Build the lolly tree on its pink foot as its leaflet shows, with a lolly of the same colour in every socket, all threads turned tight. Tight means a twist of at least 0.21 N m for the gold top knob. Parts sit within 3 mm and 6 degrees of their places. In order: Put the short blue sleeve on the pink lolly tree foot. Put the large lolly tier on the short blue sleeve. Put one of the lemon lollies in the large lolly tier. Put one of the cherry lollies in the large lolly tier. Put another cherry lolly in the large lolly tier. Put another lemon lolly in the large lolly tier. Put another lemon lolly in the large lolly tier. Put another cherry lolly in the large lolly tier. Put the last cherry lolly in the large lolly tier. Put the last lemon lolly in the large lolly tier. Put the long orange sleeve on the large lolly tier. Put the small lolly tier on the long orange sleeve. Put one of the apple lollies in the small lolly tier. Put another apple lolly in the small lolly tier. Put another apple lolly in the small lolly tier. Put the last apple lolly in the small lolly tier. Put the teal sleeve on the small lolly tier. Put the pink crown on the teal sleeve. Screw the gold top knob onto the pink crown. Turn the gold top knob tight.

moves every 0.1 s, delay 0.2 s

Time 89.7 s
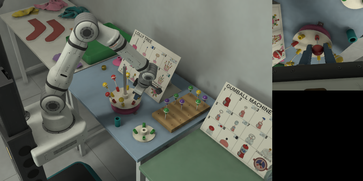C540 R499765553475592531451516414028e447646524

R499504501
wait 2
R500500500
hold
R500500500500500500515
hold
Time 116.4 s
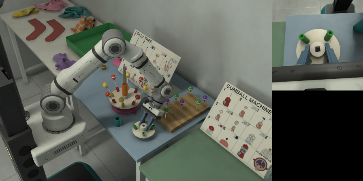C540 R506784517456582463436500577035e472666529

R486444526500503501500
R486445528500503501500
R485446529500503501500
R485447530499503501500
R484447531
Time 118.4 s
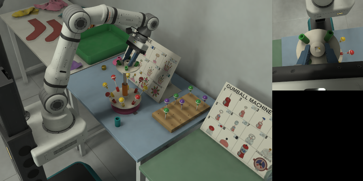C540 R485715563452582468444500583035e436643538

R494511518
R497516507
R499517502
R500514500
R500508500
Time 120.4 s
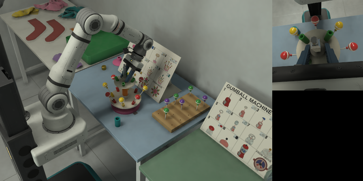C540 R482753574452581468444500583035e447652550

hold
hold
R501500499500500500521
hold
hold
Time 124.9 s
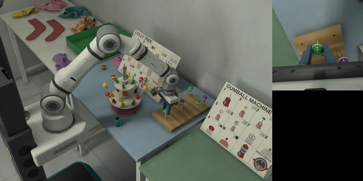C540 R538779538496600497458501591028e468662528

R497462501
R492454502500501499500
R481452504500502497500
R470455506500502496500
R459461508500502494500
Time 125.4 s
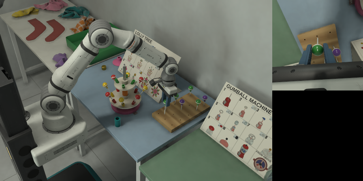C540 R536762538498600497459502591028e461655527

R453467509499502493500
R450470510499502493500
R450471512500502493500
R450473514500502492500
R450475518500503492500
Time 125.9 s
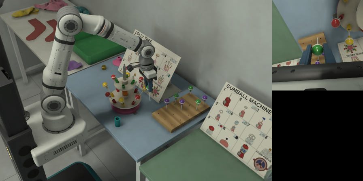C540 R512742544511599496463508592028e431639525

R450478522500503493500
R451481526500502493500
R453485530501502492500
R454488534501502492500
R456491536501502493500
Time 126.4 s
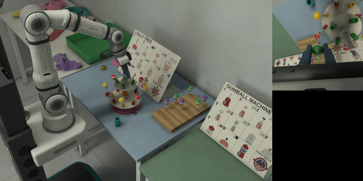C540 R485730555526596494469514594028e399634517

R458495537501502494500
R463501535501502494500
R470508531500502494500
R484514520
R497517509501500499500
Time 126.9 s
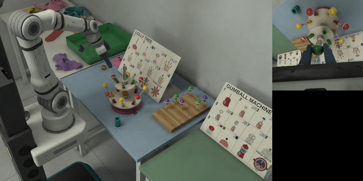C540 R463727574540592494475517595028e392635507

R502512502501500500500
R501504501
hold
hold
R502501501
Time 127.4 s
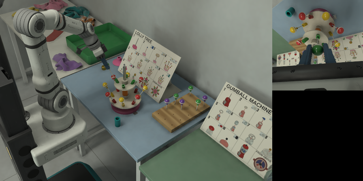C540 R460733578541591494476517596028e396634511

R504503502499500501500
R505505501
R504507500
R504509499
R505511499
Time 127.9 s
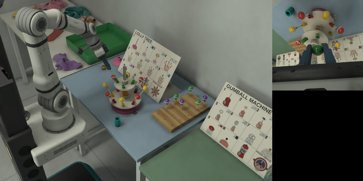C540 R462734579541591493476518595028e397634513

R505510500
R504508499
R503506499
R502504499
hold
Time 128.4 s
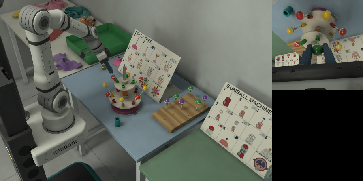C540 R465740578541591493476518595028e400634517

hold
R500500500500500500515
hold
hold
hold
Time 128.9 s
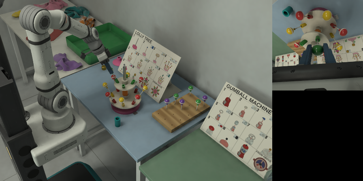C540 R465740578541591493476518595030e400634517

hold
hold
R495489501
R493478501
R503470500501502502500
R518467499502504503500
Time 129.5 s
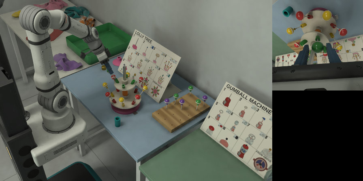C540 R464739578541591493476518595043e399634516

R536471497503506505500
R548479495503507506500
R555491494503507506500
R556502495503508507500
R555513494502508507500
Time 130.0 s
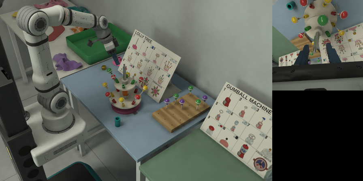C540 R480723576532595494484511598043e402634519

R554522494502508506500
R551528495502508506500
R548532495502508506500
R547535495502508505500
R547536495501507505500
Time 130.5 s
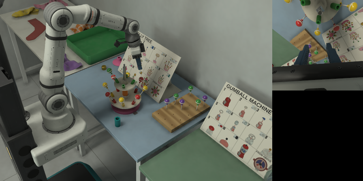C540 R506731573520598495496506600043e422637531

R547536495501507506500
R546537496501508506500
R546536495501508506500
R545535495501507506500
R543533496501506505500
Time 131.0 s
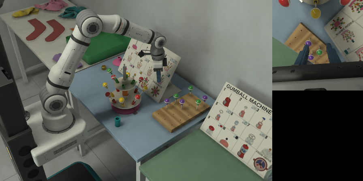C540 R532750570507600496510503599043e450651539

R538529496500506504500
R528522497500505503500
R518515499500503502500
R509507499
hold
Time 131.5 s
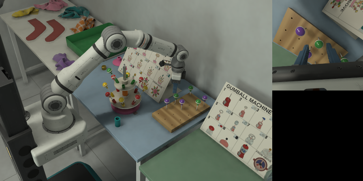C540 R553766568496600497521504598043e473671542

hold
hold
R499510500
R498521500
R498525500
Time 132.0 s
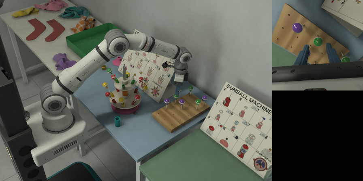C540 R555768567496600497522504597043e476674542

R498522500500500500479
R498514500
R499506500
hold
R500500500
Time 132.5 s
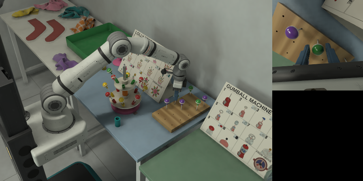C540 R554779567496600497522504597034e478678543

hold
R500500500500500500493
R500500500500500500504
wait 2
R500489500
R500477500
R498464502
R494457504499500500500
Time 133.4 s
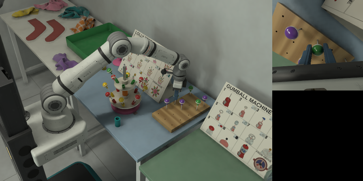C540 R554778567496600497522504597028e478677543

R484455508497499500500
R472458513496497501500
R462466518494496501500
R456472520492497501500
R453476522492497501500
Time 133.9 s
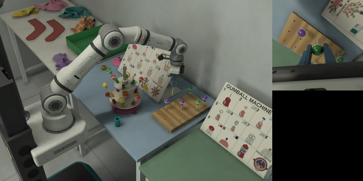C540 R548756571496600493520507598028e468666544

R452476522492496501500
R452476522492496502500
R452476522492496502500
R453477522492496502500
R453477522493496502500
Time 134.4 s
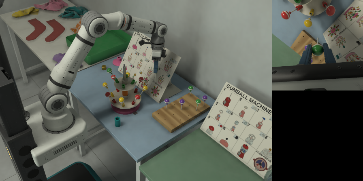C540 R523742583496598478513522597028e450654549

R453478521493497502500
R454480520492497502500
R457486516493497502500
R462495511494497502500
R474505503496498502500
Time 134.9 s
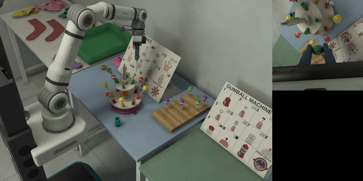C540 R497730595495593464506536593028e436648553

R488512497
R497510497
hold
hold
hold
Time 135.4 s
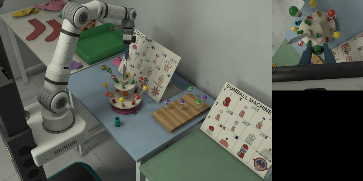C540 R485732597494591458502542591028e432647555

R501502499500500501500
R502505498499501502500
R502508497
R501509496
R499509495
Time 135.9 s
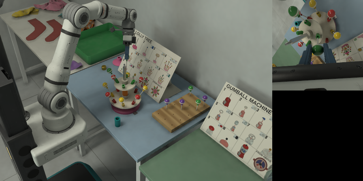C540 R486733597493590458502542591028e432648555

R499511494
R499510495
R499508496
R499506497
R500504498
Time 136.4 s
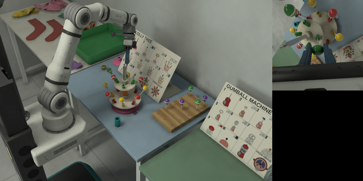C540 R486738594492590458502542590028e433648555

hold
hold
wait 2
R499500500500500500515
hold
hold
